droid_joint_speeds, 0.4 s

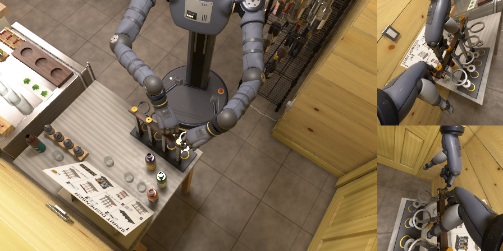R joints 76 11 -61 68 64 -71 4, 657 34 288, 1 0 -100, 69 72 1, 68, tips 15 -12 123, 14 98 126, 6 43 74, -10 40 66, -21 39 60. L joints 69 18 -33 57 66 -87 -39, 689 142 287, 0 0 -100, -48 87 0, 69, tips 15 12 123, 12 -100 125, 6 -44 74, -10 -40 66, -21 -39 60. Torso joints 740. Base. Camera 1161 193 1463, -41 -7 -91, -26 96 4

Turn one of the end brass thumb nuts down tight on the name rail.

[-0.04, 0.07, 0.00, 0.23, -0.05, -0.05, 0.15, 0.25, 0.000, 0.000, 0.000, -0.001, 0.004, -0.002, 0.000, 0.000, 0.000, 0.000, 0.000, 0.000, 0.000, 0.000, 0.000, 0.11, -0.09, -0.01, -0.28, -0.01, 0.05, -0.13, 0.22, 0.000, 0.000, 0.000, 0.003, 0.003, 0.000, 0.000, 0.000, 0.000, 0.000, 0.000, 0.000, 0.000, 0.000, 0.000, 0.000, 0.000, 0.000, 0.000]
